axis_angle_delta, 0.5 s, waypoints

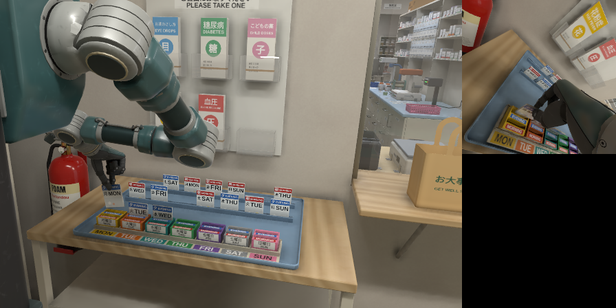R 418 65 134, 0 -17 -99, 99 -12 3, 0, tips 15 38 124, 17 53 125, 6 45 63, -10 42 56, -22 42 51. Base. Camera -476 -450 527, 94 17 -28, 19 -98 3

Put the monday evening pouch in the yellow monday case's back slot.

position: 0.0 0.1 -1.4; rotation: 0.12 -0.97 -0.22 2.2; thumb: 0.1 1.1 -0.4; index: 0.2 -1.1 -0.4; ring: 0.0 0.0 0.1; little: 0.0 0.0 0.0
base: 0.0 0.0 0.0
